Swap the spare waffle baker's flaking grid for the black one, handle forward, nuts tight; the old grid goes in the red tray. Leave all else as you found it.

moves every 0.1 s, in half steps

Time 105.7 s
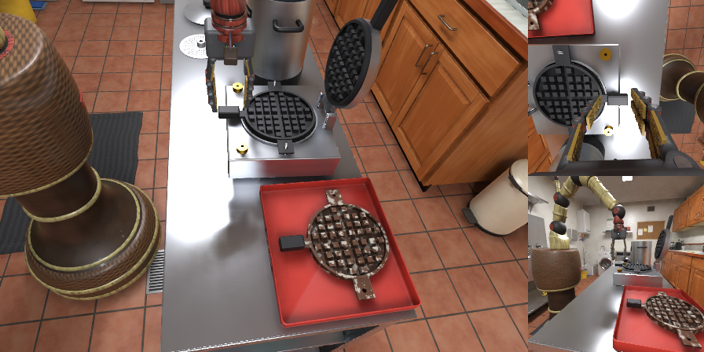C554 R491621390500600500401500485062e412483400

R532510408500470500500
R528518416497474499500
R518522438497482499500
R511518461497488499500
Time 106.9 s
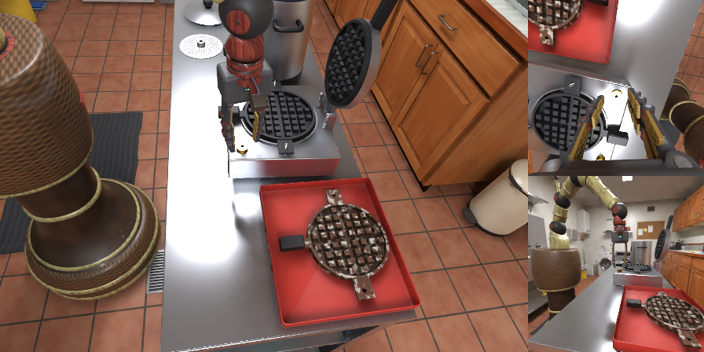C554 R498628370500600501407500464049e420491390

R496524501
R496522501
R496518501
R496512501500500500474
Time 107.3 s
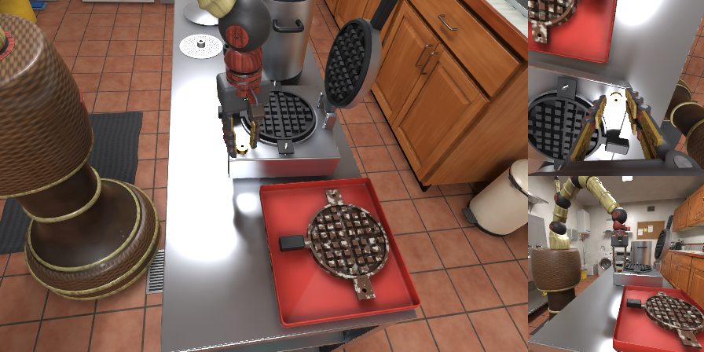C554 R498634370500600501407500464039e422494389

R498504501
R496500501
hold
hold
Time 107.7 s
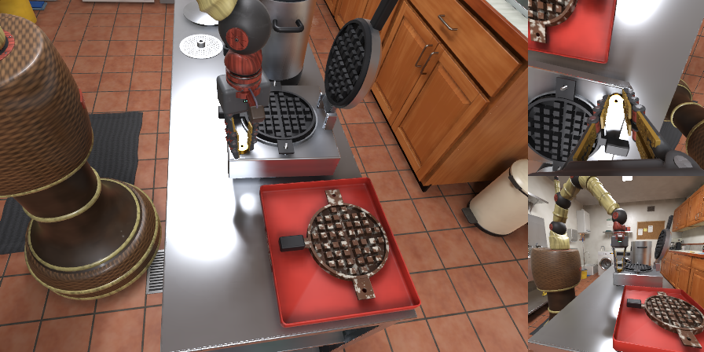C554 R498635370500600501407500464027e422494389

hold
hold
hold
hold
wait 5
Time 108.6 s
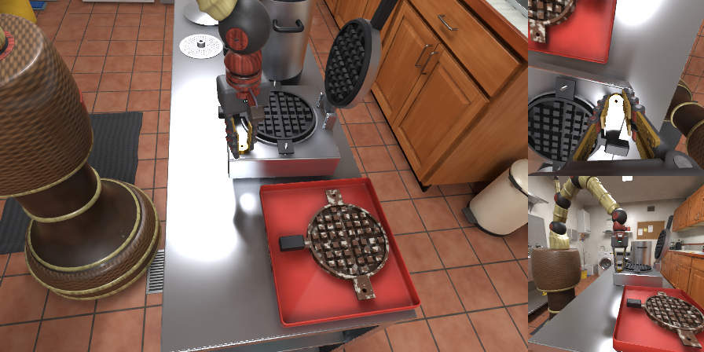C554 R498635370500600501407500464026e422494389

R497482503500494500500
R497468503500486500500
R498456501500480500500
R500456500500474500500
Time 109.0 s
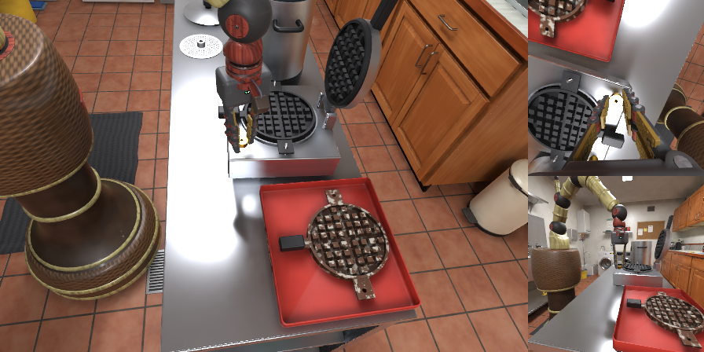C554 R497629370500600501411500454026e420492390

R519458500500468500500
R543466503498462501500
R568480504498450501500
R583494505499440498500
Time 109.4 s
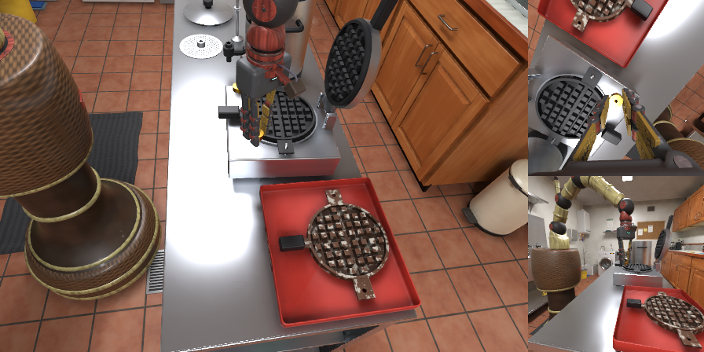C554 R508623370499600500430499428026e423493390

R583498505501442497500
R573500505501452497500
R549506504499472498500
R524514503499488498500
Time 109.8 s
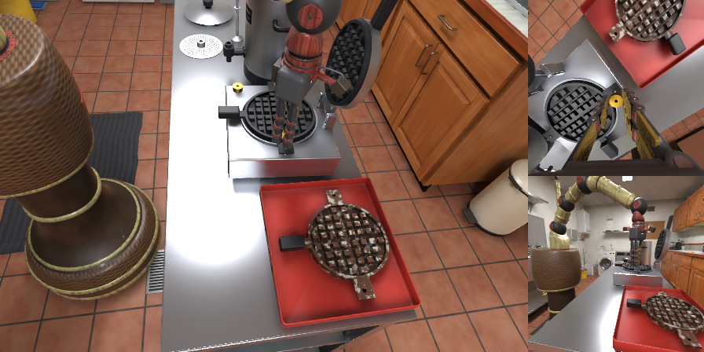C554 R522626371499600500454500411026e432503390

R507510502
hold
hold
hold
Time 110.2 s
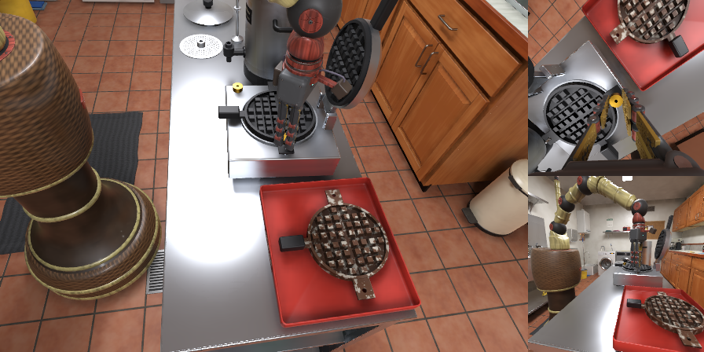C554 R523626371500600500454500411026e433505390

hold
R496500501
R496502501
R496504501
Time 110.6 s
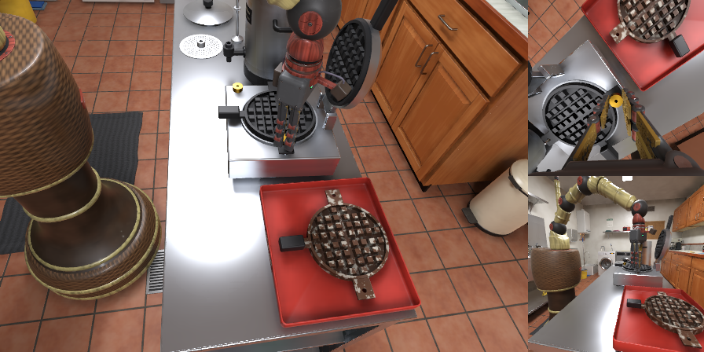C554 R523627371499600500454500411026e434505390

R498504501
R496504501
R496504501
R496502501
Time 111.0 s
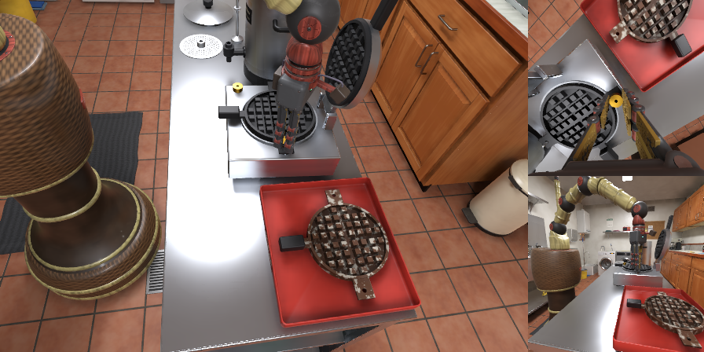C554 R523629371499600500454500411026e434506390

R496502501
hold
R496498501
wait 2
R496498501500550500500
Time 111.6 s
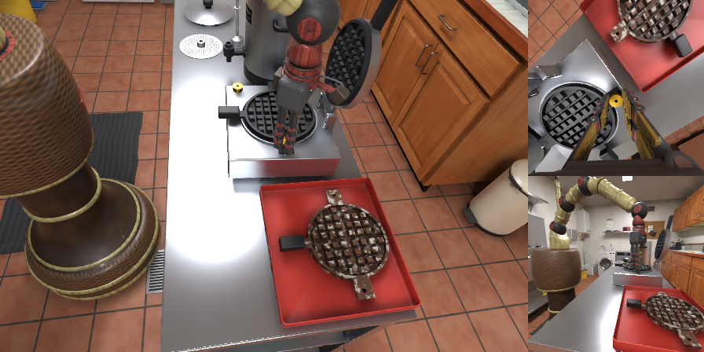C554 R523630371500600500451500413026e434506390

R496498501500600500500
R496498501500624500500
R496498501500624500500
R496498501502624499500
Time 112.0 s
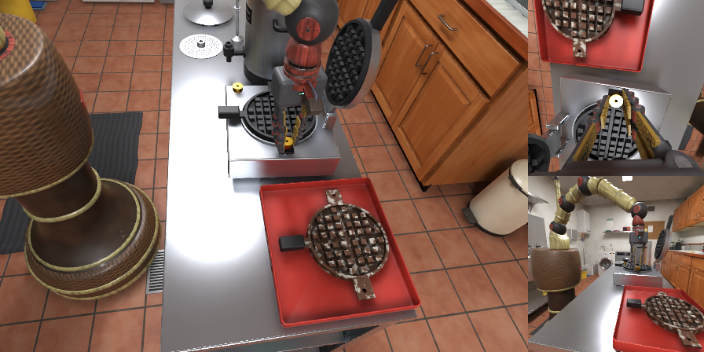C554 R523630371500600500402500481026e434506390

R496498501502624499500
R496498501503624501500
R496498501503624501500
R496498501502624499500
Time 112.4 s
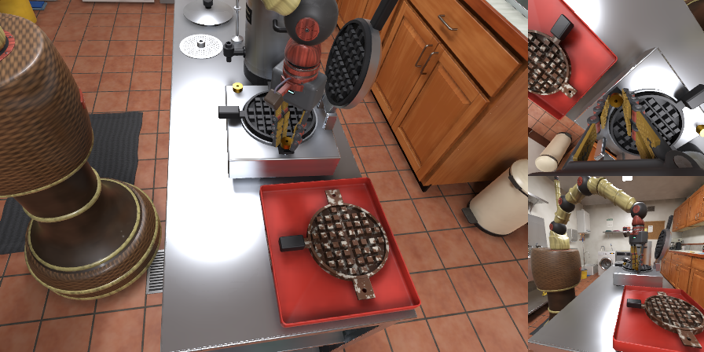C554 R523630371500600500424500566026e434506390

R496498501501624502500
R496498501503624501500
R496498501502624499500
R496498501502624499500
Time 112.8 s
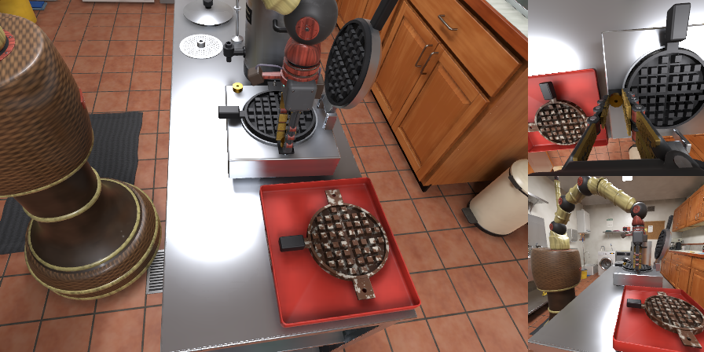C554 R523630371500600499493501600026e434506390

R496498501502624499500
R497498503502624499500
R497498503502624499500
R497498503502624499500
